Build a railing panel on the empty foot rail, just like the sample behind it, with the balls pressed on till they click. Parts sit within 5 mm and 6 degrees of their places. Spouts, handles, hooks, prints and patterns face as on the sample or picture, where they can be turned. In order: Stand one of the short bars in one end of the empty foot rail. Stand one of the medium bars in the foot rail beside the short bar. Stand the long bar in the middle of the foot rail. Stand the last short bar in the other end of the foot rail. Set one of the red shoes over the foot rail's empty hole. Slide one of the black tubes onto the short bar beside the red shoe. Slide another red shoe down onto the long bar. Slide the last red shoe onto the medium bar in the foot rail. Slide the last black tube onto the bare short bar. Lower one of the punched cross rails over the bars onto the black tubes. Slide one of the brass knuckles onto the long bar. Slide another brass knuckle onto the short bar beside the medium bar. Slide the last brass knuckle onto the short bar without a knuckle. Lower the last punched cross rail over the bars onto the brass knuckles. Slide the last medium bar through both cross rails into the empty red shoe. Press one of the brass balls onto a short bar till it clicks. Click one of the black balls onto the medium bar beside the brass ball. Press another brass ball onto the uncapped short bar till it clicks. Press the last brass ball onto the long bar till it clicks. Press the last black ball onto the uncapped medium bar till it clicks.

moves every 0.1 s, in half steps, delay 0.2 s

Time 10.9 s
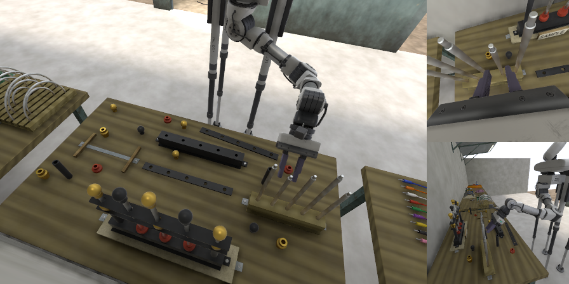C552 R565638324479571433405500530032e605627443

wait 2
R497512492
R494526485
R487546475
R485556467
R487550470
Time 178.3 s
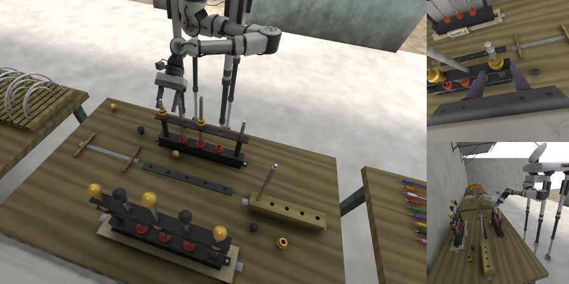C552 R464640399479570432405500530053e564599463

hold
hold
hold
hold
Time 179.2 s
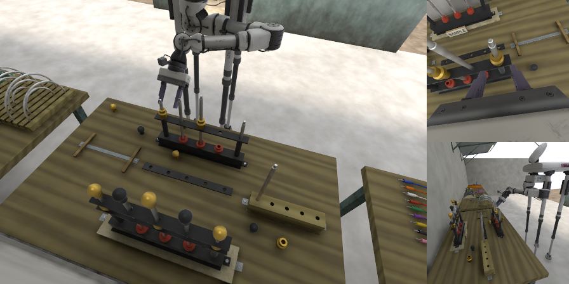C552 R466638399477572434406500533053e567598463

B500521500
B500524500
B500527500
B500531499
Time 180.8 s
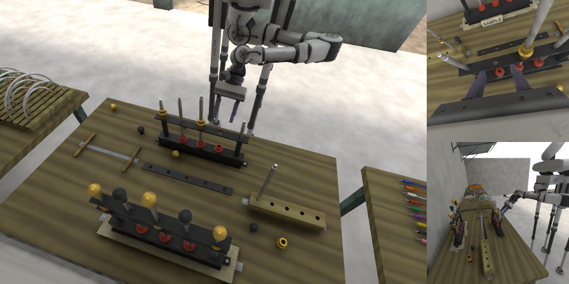C552 R524638381476572435406500534053e623598445

B500545500
B500544500
B500542499
B500540499
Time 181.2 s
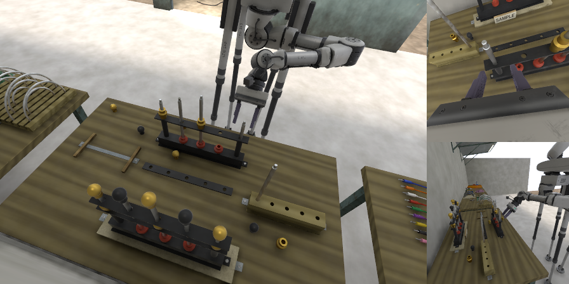C552 R542638375476572435406500534053e641598439

B500538500
B500536500
B500533500
B500530500
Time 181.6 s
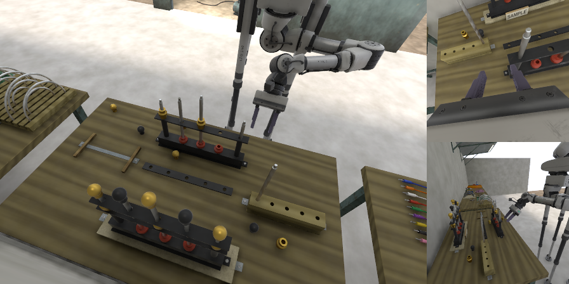C552 R555638371476572435406500534053e656598434

B500527500
B500524500
B500520499
B500517500
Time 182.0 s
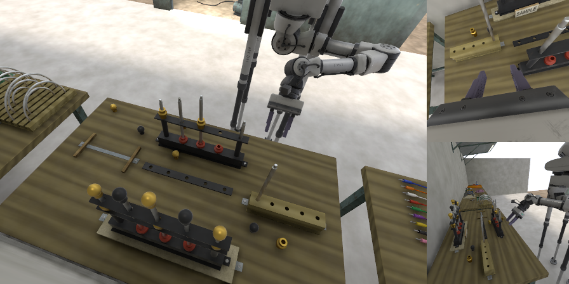C552 R567638367476572435406500534053e667598431

B500513500
B500509500
B500505500
hold
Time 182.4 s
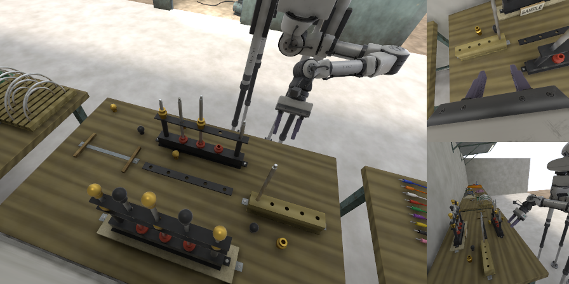C552 R572638366476572435406500534053e672598429

hold
hold
R498500494502504499500
R497500485503508498500
R497504461503512498500
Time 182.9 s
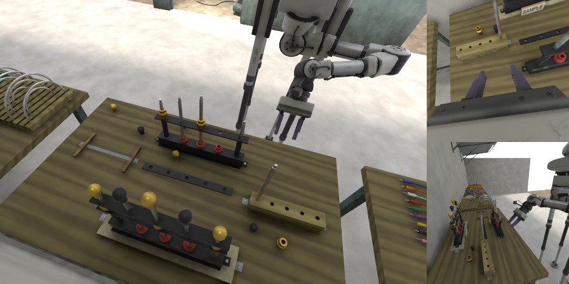C552 R572638365475572436407500536053e673598429

R496510435502518499500
R496520413501524502500
R498526402497528502500
R498530397495530503500
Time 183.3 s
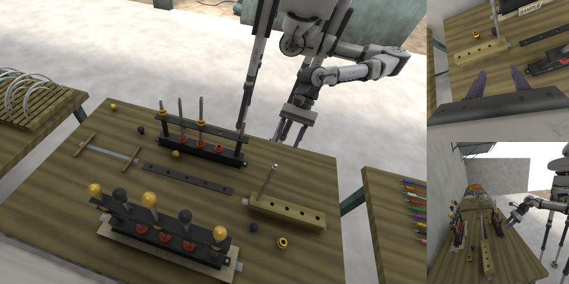C552 R571640353468573440411500546053e671599426

R498532397493532505500
R503532398493534505500
R506530399493536505500
R506528399495536506500
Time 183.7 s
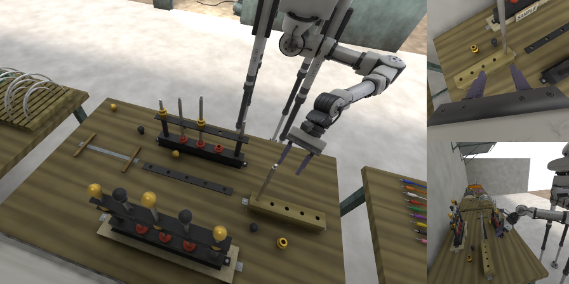C552 R571647331453570446424500565053e668605420

R509528399496536505500
R513526399497538502500
R514526401499536498500
R510534406501532497500
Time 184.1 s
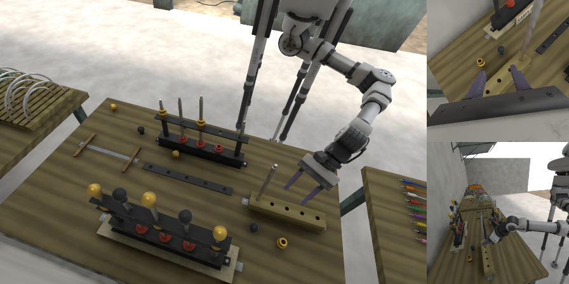C552 R573652310439567459444499583053e658616410

R504544415501526494500
R494554438501516494500
R484554462501508494500
R486542480
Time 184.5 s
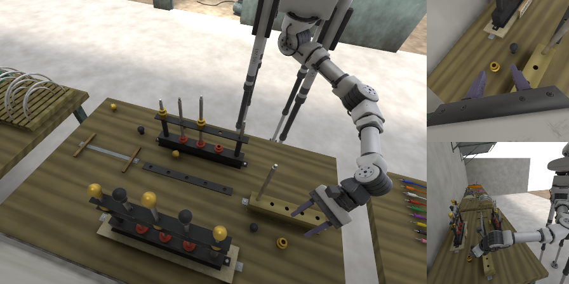C552 R573662292433569472461499592053e639621396

R492524491
R498510497
hold
hold
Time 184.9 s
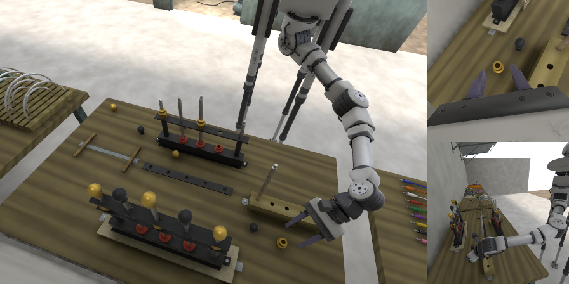C552 R571667290434570473461500592053e633623394

R496506498
R489516495
R476532490
R468544485
R468550485
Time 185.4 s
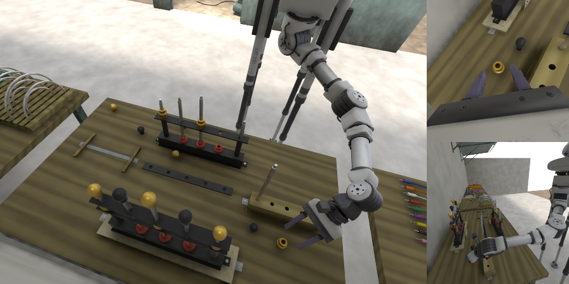C552 R569670289434570472461500592053e630624393

R472550488
R483542492
R493528497
hold
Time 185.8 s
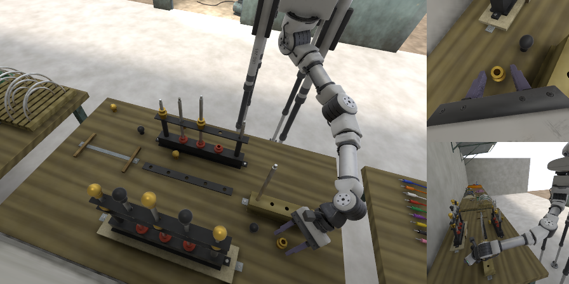C552 R564679287434570473461500592053e621628390

R500504500
hold
hold
R499500498500500500460
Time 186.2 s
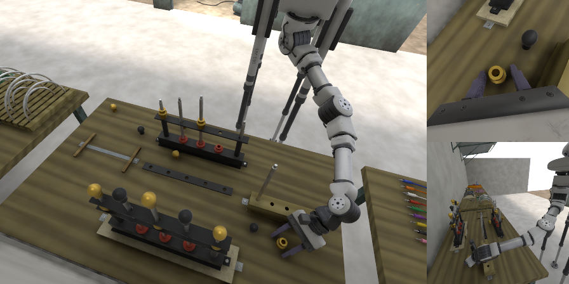C552 R564682286434570472461500592053e621629390

R500500500500500500460
R500500500500500500460
R500500500500500500460
R500500500500502500468
hold
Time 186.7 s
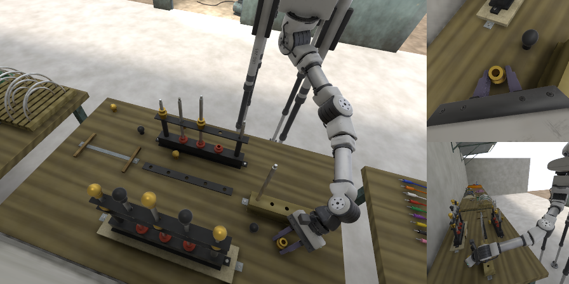C552 R563682286434570472461500592032e621629390

R500500500500500500500
hold
hold
R500488500
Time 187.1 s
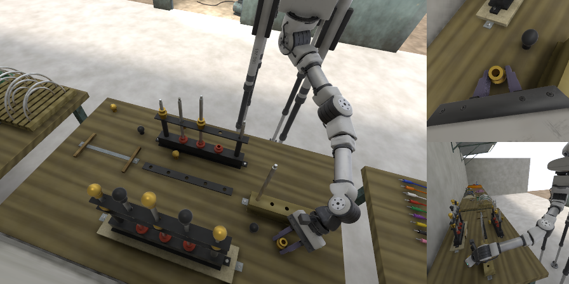C552 R563682286434570472461500592032e621629390

R499474503
R500454514498494501500
R503444532498488501500
R505436557498482501500
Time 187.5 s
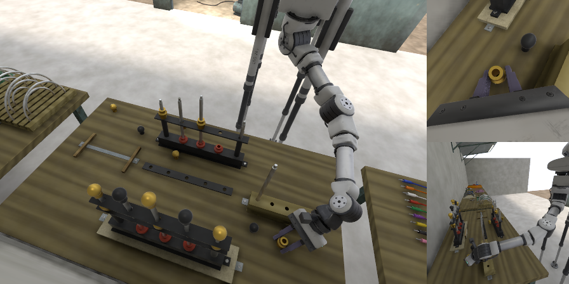C552 R563677287435570471460500592032e625627391

R503436578500478500500
R499440590501478502500
R495442591501478502500
R493444592501476502500
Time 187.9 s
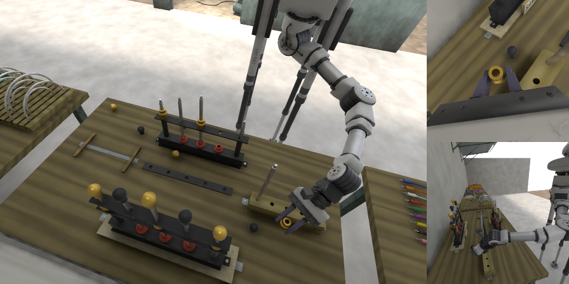C552 R564663304440570460445501584032e647620401

R488444593500476500500e557430544
R486444592500476500500e545436537
R483444589503476501500e531446532
R482442587503474501500
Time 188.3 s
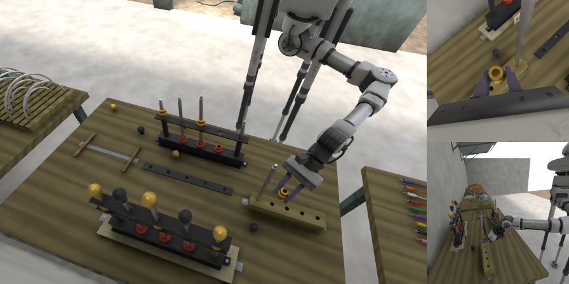C552 R562653321447570451433501574032e660606411

R480440587500474500500
R477440586500474500500
R474438583500474500500
R472438580500474500500
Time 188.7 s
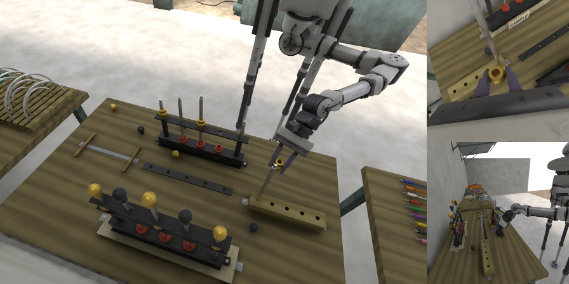C552 R558640342458570442419501559032e663597415

R469438579500476500500e478450486
R468436580500478500500e470444482
R468436580500478500500e464438479
R467436579500480500500
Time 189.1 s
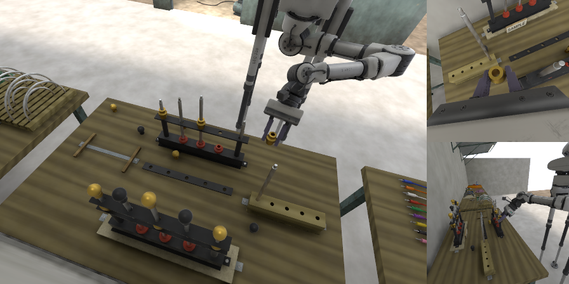C552 R552629357467570436411501546032e660587413

R466440577500482500500
R468452566500484500500
R473466550500488500500
R480482531502492499500e464480479
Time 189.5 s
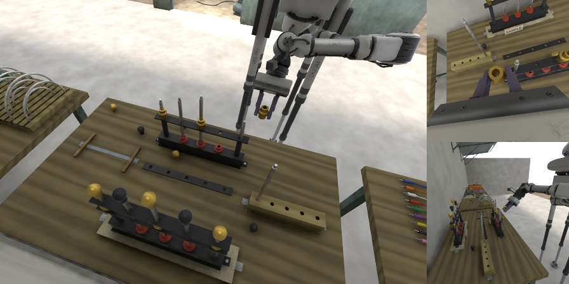C552 R545616375477569432405500533032e650575409

R487496513e476502480
R495502503500498500500e488510486
hold
hold
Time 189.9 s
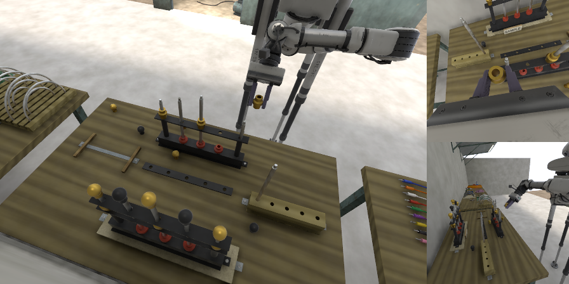C552 R543615377479570432405501530032e645573405

R498498501
hold
hold
hold
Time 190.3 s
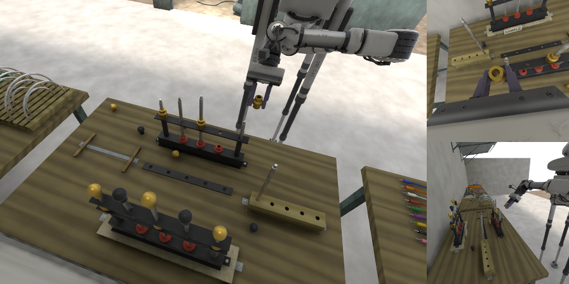C552 R543615378479570431405501530032e645573405

R495500493
R487502485
R474506472
R465510463
R463512460
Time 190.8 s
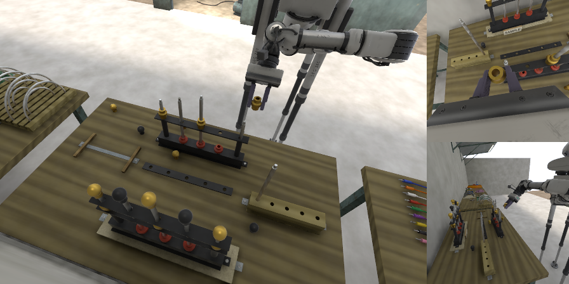C552 R539616373479570432405501530032e642573403

R466514465501500502500
R477514477
R490516490
R498516497
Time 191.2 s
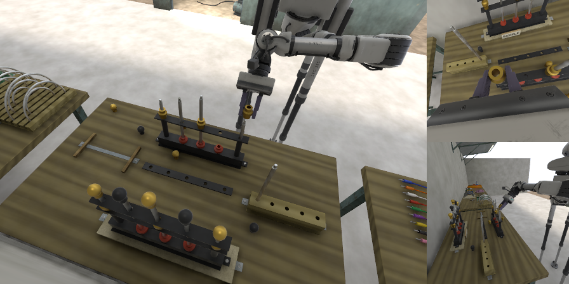C552 R533619367479570432405500530032e636575398

R500514500
R499514503
R499516503
R500516500
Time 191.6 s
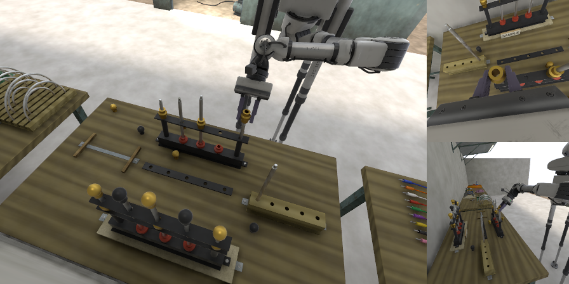C552 R533622367479570432405500530032e635577398

R500514500
hold
hold
hold
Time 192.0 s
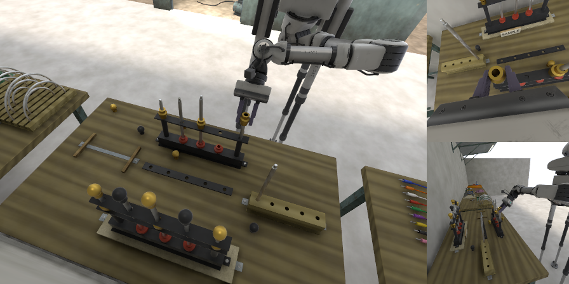C552 R533625367479570432405500530032e635578397

R500508500
R502520499
R503540501
R503556501
R501564502
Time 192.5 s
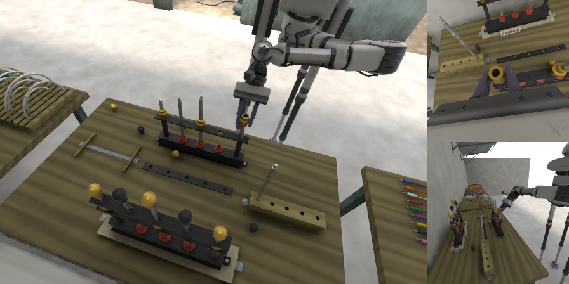C552 R533630367479570432405500530032e635580396

R501562502e496526491
R501546502
R500528500
R500512500
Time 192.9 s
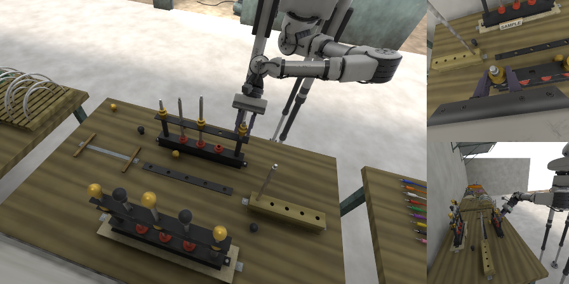C552 R534642367479570432404500530032e634586394

hold
hold
R500500500
R500502500
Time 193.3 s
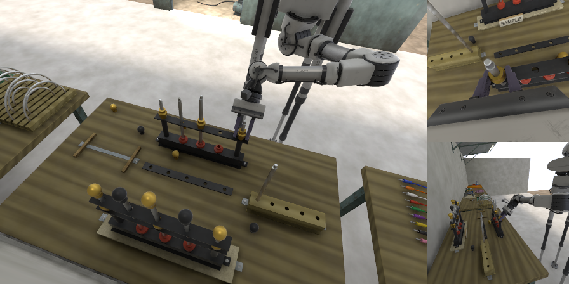C552 R533644367479570432404500530032e634587394

hold
hold
hold
R500502500500500500521
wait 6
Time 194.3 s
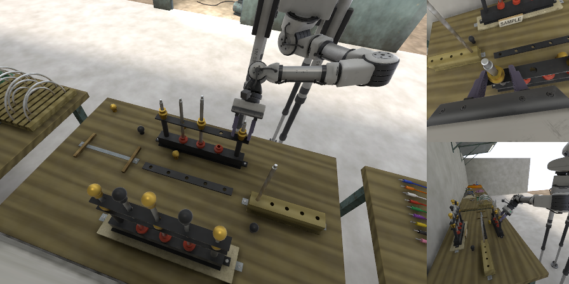C552 R533644367478570432405500530053e634587394

hold
R505492507
R507478517500500500493
R509454535500504500500
R510434546500510500500
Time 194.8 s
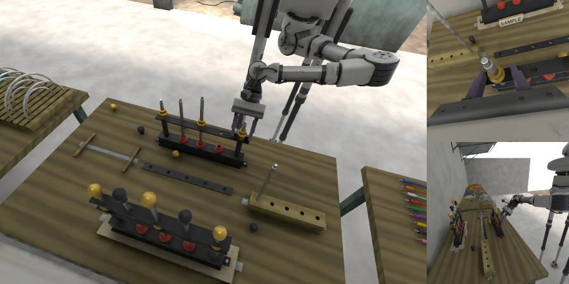C552 R534642368479570432405500530053e635586394

R504424545502522499500
R494422538502532499500
R481428522502538499500
R468436507502540499500
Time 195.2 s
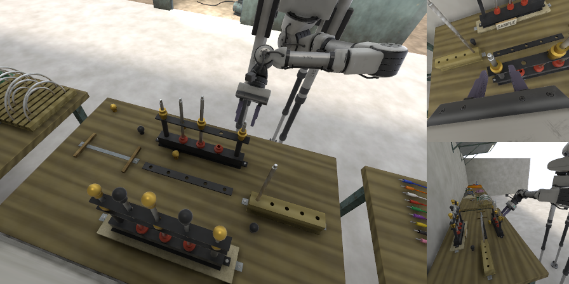C552 R535627377470570436410500543046e642579400

R454452490504540499500
R445466477504540499500
R436486464503540498500
R431504455502540496500
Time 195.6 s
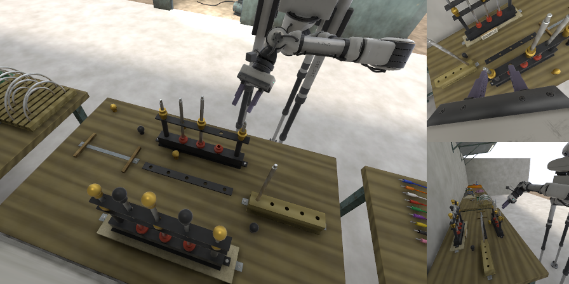C552 R526616377454572449426500567046e644580402

R429524449501540497500
R432540447502540499500
R438556448502540499500
R443568452500540500500
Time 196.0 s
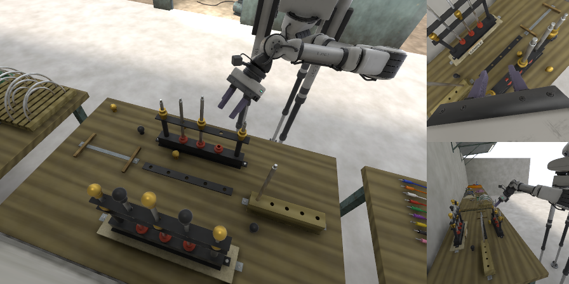C552 R514618368444574463445500583046e635587394

R449576457500540500500
R454580461500540500500
R459580468500538500500
R460582474498538501500
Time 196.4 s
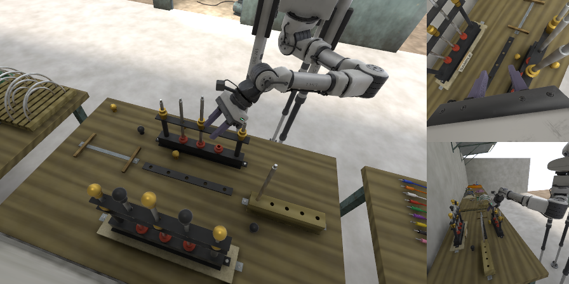C552 R501634357435574483474499597046e626601389

R463580477498540501500
R464580479499540498500
R460578481499540498500
R459576482499538496500
